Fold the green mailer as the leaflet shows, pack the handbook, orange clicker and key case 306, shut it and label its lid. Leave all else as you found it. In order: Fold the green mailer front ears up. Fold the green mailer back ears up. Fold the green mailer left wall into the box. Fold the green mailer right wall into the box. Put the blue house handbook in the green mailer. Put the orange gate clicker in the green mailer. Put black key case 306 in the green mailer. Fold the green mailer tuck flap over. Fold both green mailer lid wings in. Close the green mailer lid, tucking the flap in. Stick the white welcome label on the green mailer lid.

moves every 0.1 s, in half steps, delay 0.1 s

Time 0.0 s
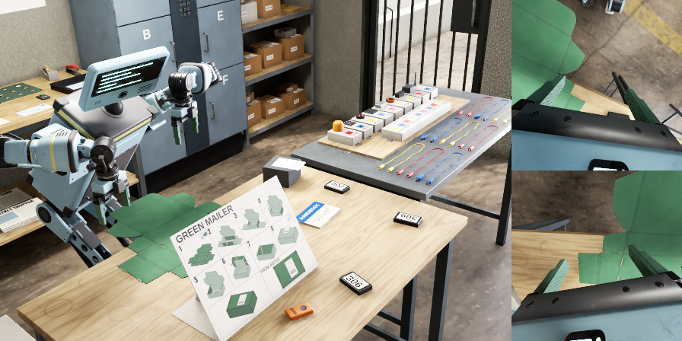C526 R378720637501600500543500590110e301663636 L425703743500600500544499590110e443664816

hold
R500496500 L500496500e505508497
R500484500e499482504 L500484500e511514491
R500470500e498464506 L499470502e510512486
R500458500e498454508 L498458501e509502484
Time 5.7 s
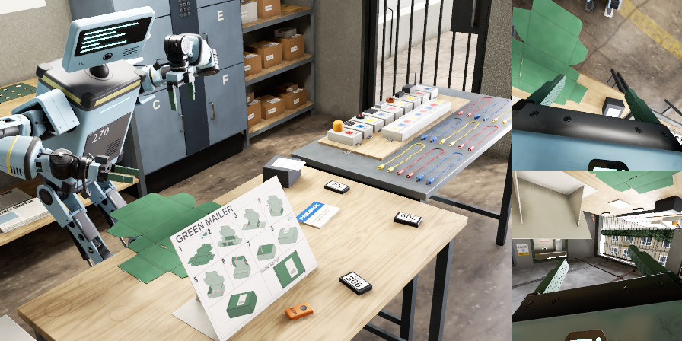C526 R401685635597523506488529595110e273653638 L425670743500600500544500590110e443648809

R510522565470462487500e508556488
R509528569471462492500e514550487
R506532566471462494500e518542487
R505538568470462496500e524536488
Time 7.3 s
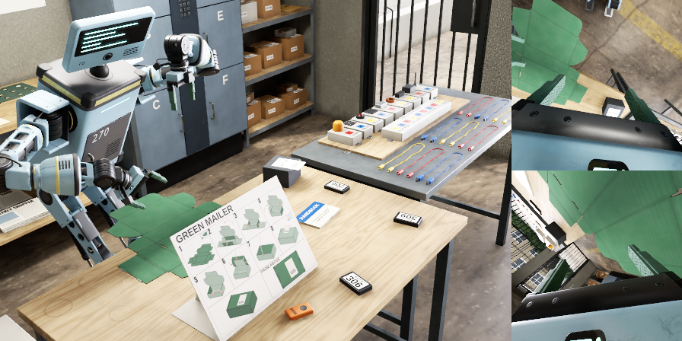C526 R403724676554566552434572478110e298676629 L425670743500600500544500590110e443648809

R504538478455480506500e538490496
R506532473455484506500e536490498
R509524467457486504500e534482497
R511520463458486502500e532482499
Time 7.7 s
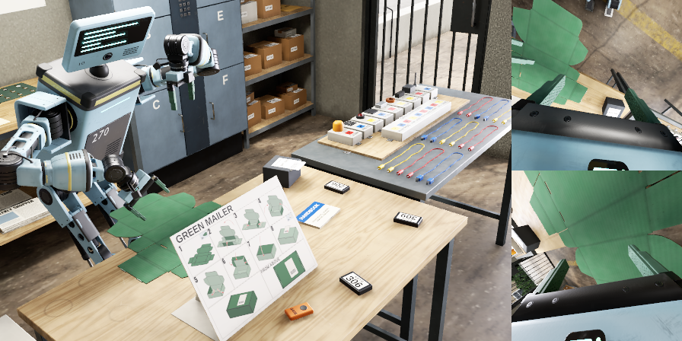C526 R404732671546583533437556446110e306674628 L425670743500600500544500590110e443648809

R512512460460488501500e527482499
R512506460460490501500e527482501
R514502460462492502500e529484502
R514496458465494500500e524480503
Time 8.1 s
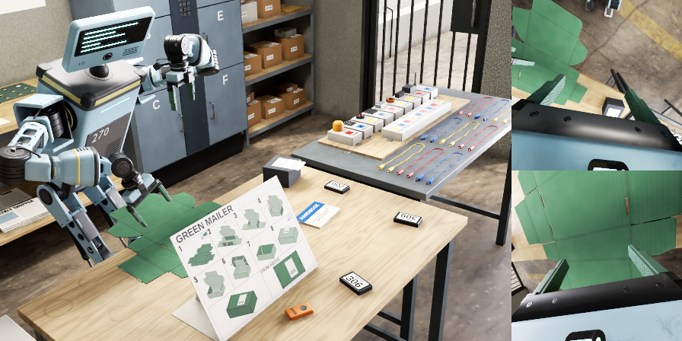C526 R407734663543590510442536427110e312670628 L425669743500600500544500590110e443648809

R514496460467494499500e522480502
R515488463470496497500e516478501
R512490466473496499500e518486503
R511484468475496499500e510484501
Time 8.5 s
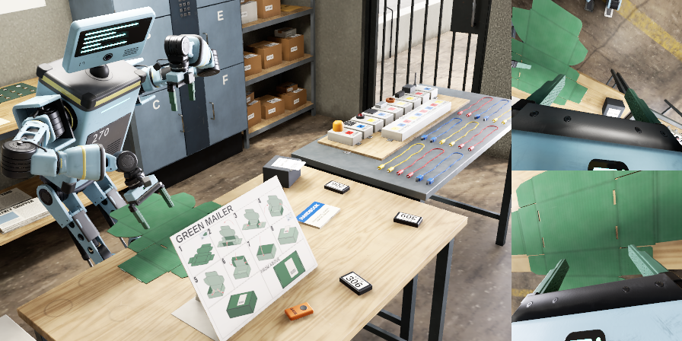C526 R410733654544589489445517418110e317666629 L425670743500600500544500590110e443649809

R510486474478498498500e513486504
R509490477482498499500e512490503
R512484481484498497500e512486503
R504498485487498501500e506496500
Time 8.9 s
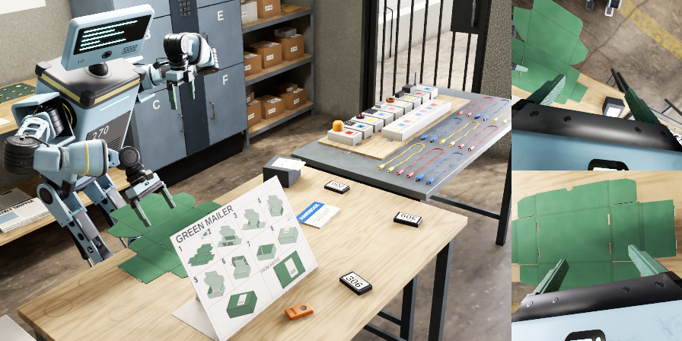C526 R413729648546586477447505415110e319662629 L425669743501600500544500590110e443647810

R505490489490500497500e506496502
R502492492494500498500
hold
hold
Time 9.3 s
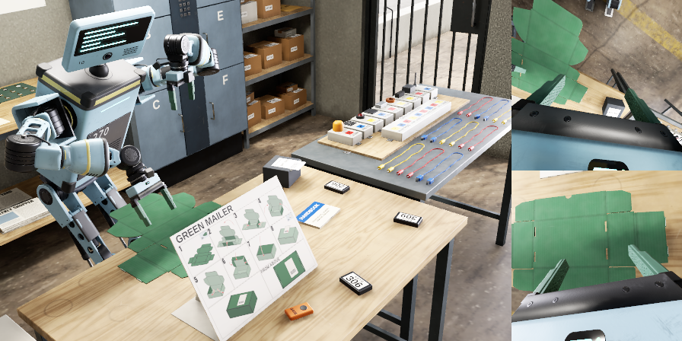C526 R413728646547584471448500415110e320661629 L425670743500600500544500590110e443648809

hold
hold
hold
R500500500500500500482 L521520508494470498487e504490538
R500500500500500500463 L544542515488440497474e504476574
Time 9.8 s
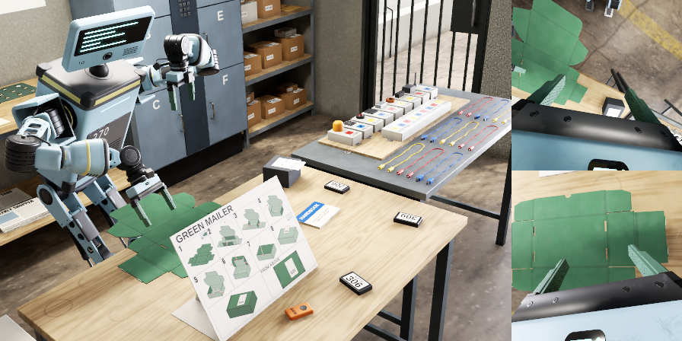C526 R413728646546584472448500415110e320661629 L425670743501600500542500591110e443648809

L553548519487428496500e500472581
R502498501500500500463 L553546519485426496478e500490571
L551550519484428497500e504514557
R501498498500500500473 L551548517484430497487
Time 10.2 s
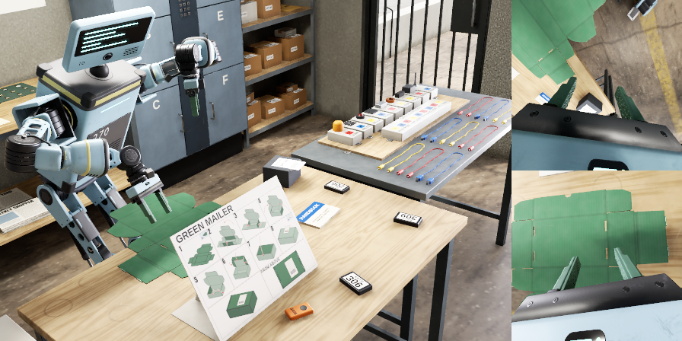C526 R413728646546584472448500415056e320662629 L437681747506599491489510599072e443644824

L553548519485428496500
R500500500500500500477 L553548519484428497489
L553548519484428499500
R500502500500500500477 L552548521484428499490
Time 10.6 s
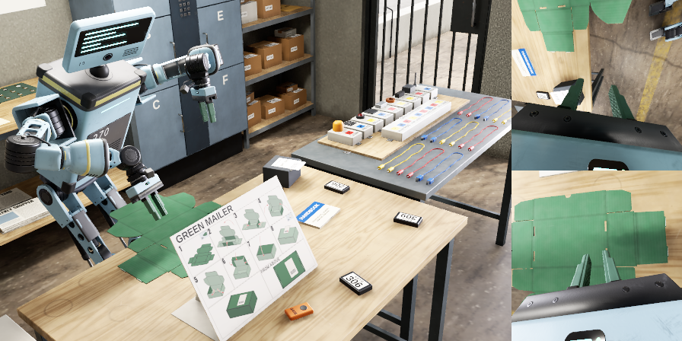C526 R413728646546584472448500415018e320662629 L448692751515598484440522577048e444650834

R500500500 L552548521481430501500
L553548519477430502491
L553548519474430503500e496526534
L553548519474432505493
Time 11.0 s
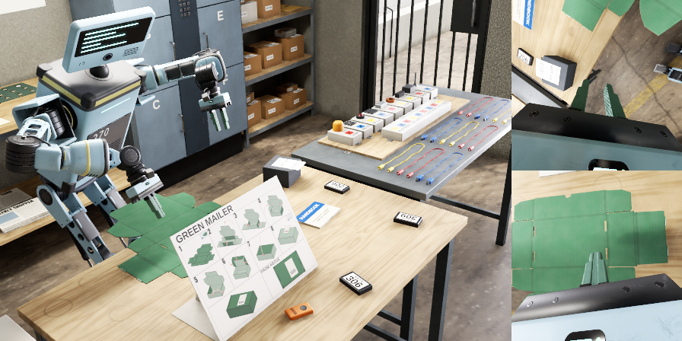C526 R413728646546584472448500415000e320662629 L459702755524595480410529532028e444657842

L553546519471432506500
L552550521471432506493
L552546521469434506500
L550546521469436506494
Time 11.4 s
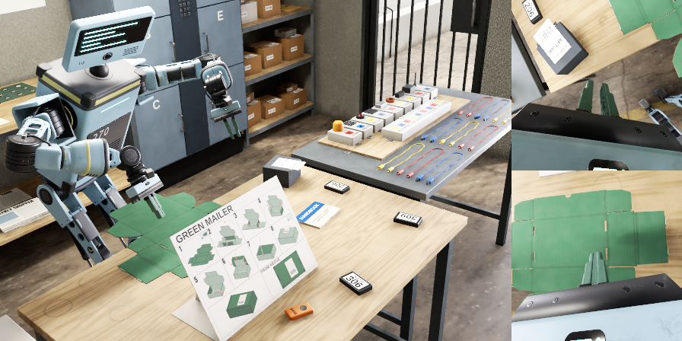C526 R413728646546584472448500415000e320661629 L471713760532591474406526477014e443664849

L552546521469434506500
L553546519469434506494e493530517
L553548519467434505500e494528515
L548544520469438506500
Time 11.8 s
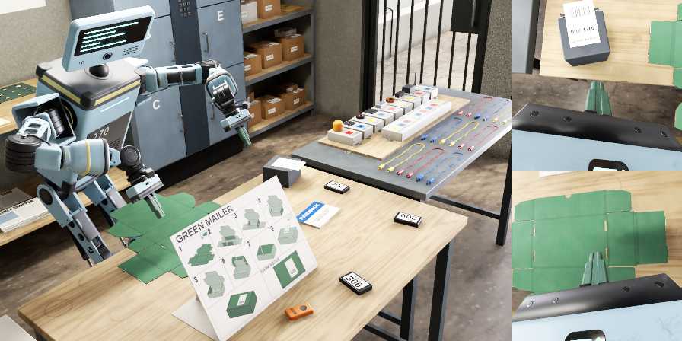C526 R413728646546584472448500415000e320661629 L482723764542586471429511430000e442671854

L529528515482462505500
L509506505494486500500
L500500500
hold
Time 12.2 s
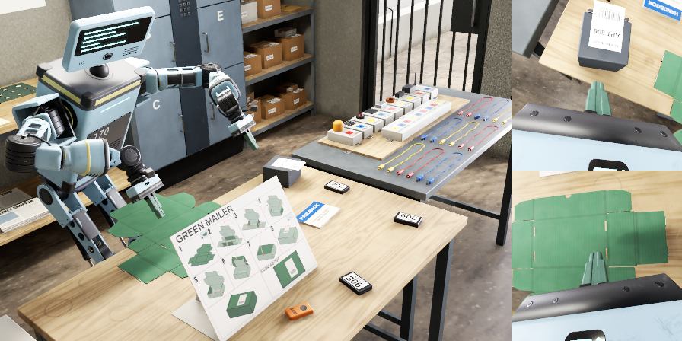C526 R413728646546584472448500415000e320661629 L487728767546584472448500415000e441676856

hold
B502496496
B506489490
B511481484
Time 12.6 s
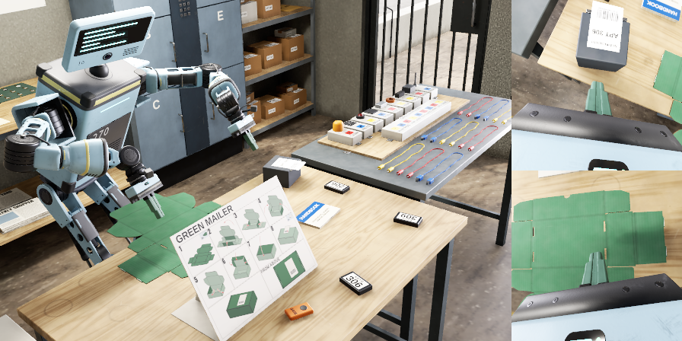C526 R412728645546584471447500415000e320661629 L487728765546584471447500415000e441676855

B515475478
B517471474
B518468471
B518467470
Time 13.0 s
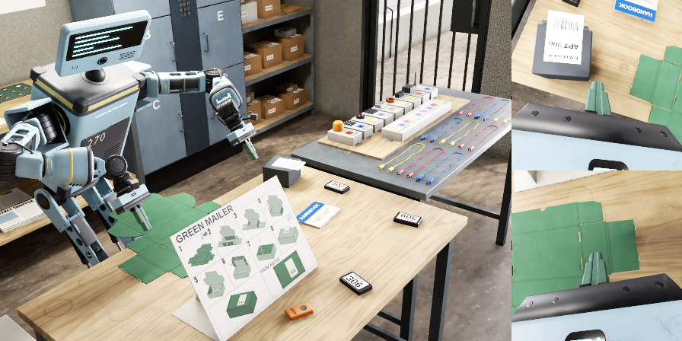C526 R404728625544584468441500419000e311661618 L487728739544584468441500419000e447676835

B518469472
B516472475
B513477480
B509484485
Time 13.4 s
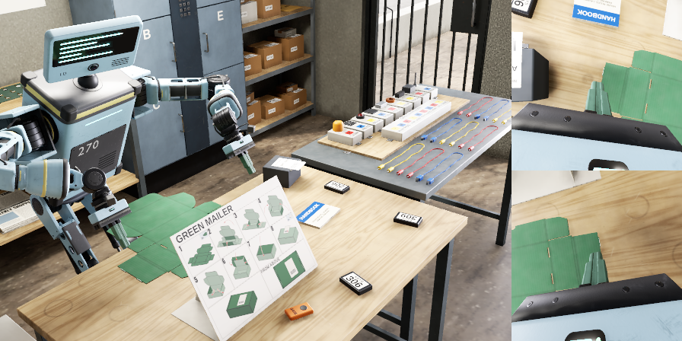C526 R392728603541584465435500424000e299661603 L484728710541584465435501424000e452676809

B505492492
hold
hold
hold
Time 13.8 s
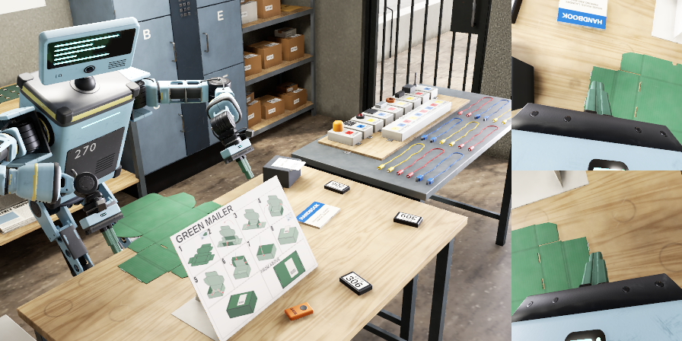C526 R389728598541584464433500426000e294661599 L483728703541584464433501426000e454676800

hold
hold
hold
hold
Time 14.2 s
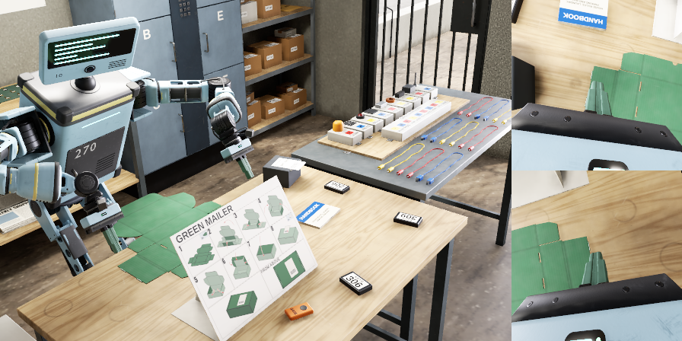C526 R389728599541584464433500426000e294661599 L483728704541584464433501426000e454676800

R508540502 L513540512
R513578504 L525580522
R512592503 L526598524
R508580500498500499500e529530500 L520588516
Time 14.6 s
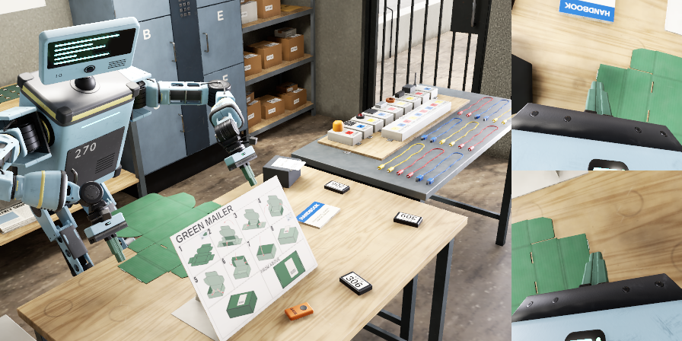C526 R391739599540584464433500426000e298665599 L486739707540584464433500426000e453679801

R502562499 L512572510498500499500
R501542496 L506554502
R501530498 L502536501
R500520500 L500522500
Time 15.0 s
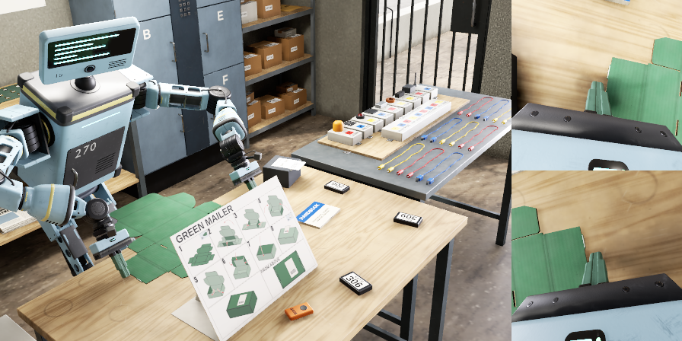C526 R392751599541584463433500426000e302671599 L489754708540584463433500426000e452686801

R500514500 L500514500
hold
hold
R507508506 L493510494e504494493
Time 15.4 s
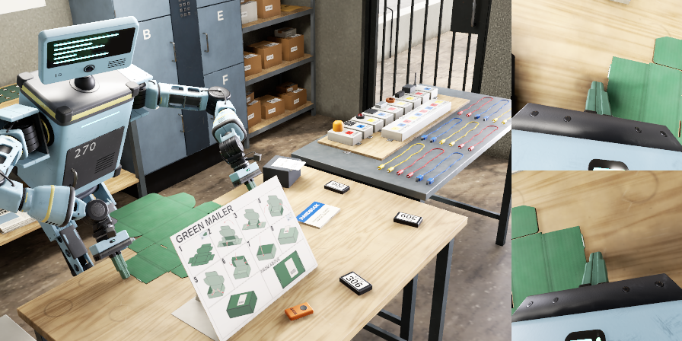C526 R392751599541583463433500426000e303672599 L489754708541583463433500426000e452687801

R515504515 L486504490e505492489
R520502518 L482504484e501502488
R520502518 L484502483
L491502489
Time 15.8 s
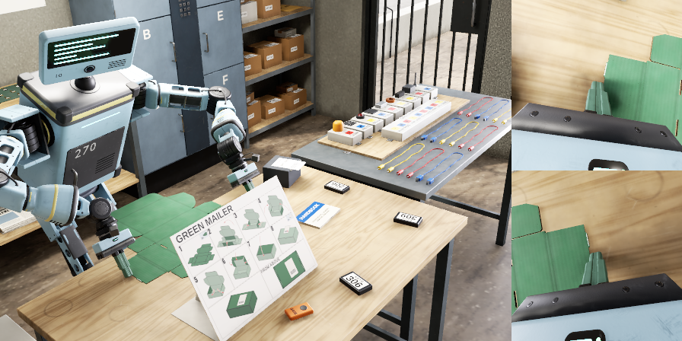C526 R394751601540584463433500426000e305672599 L487754707541583464433501426000e452686800

hold
R507494506 L494496492
R507486506 L494488492
R509474507 L493474490
R509464511 L487464486
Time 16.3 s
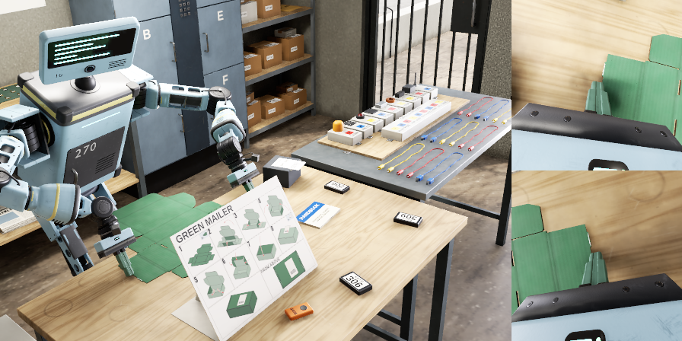C526 R394751601540584463433499426000e306671599 L487753707542584464434501425000e452686800

R516456517e508472500 L482456482
R521454523e514474502 L478454477
R529454531e522480504 L470456468
R532458534e527480506 L467458463
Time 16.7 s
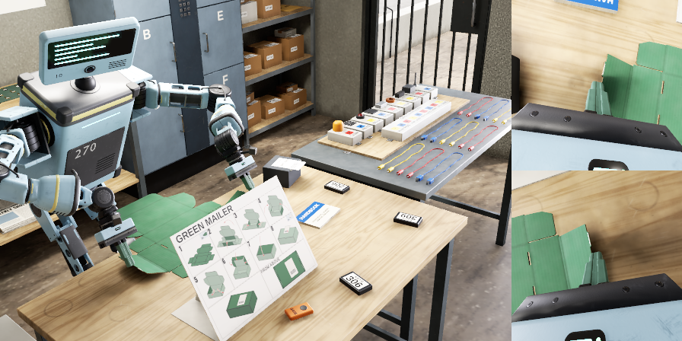C526 R396742603540584462432499426000e307667599 L485744705542584464434501425000e453683799

R516466517 L483468480
R497476497 L503476503
R492484491 L508484509
hold
